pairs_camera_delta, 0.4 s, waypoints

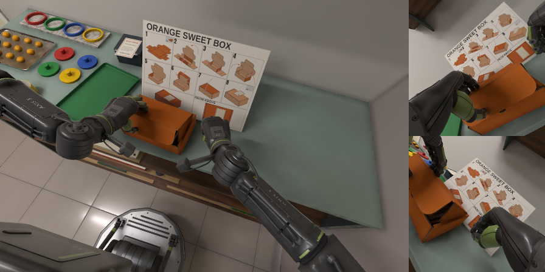R 7 -7 620, -12 12 99, -12 -99 10, 0, tips 14 44 123, 22 52 125, 4 50 125, -12 51 121, -28 53 109. L -206 -54 603, 7 15 99, -36 93 -11, 52, tips 16 -13 125, 21 -79 125, 4 -81 125, -13 -77 122, -28 -90 109. Base. Camera 1510, 6 -46 -89

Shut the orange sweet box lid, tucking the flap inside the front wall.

R: position x=+0 y=+0 z=+0 thumb thumb_x=+0 thumb_y=+1 thumb_z=+0 index index_x=-1 index_y=-2 index_z=-1 middle middle_x=-1 middle_y=-1 middle_z=+0 ring ring_x=+0 ring_y=+0 ring_z=+0 little little_x=+0 little_y=+0 little_z=+0 | L: position x=+1 y=-1 z=+7 rotation rx=+6.8 ry=+2.5 rz=-0.8 grip=-20 thumb thumb_x=+0 thumb_y=-8 thumb_z=-1 index index_x=+0 index_y=+4 index_z=+0 middle middle_x=+0 middle_y=+4 middle_z=+0 ring ring_x=+0 ring_y=+2 ring_z=+0 little little_x=+0 little_y=-1 little_z=+0 | base forward=+0 left=+0 turn_left=+0.0
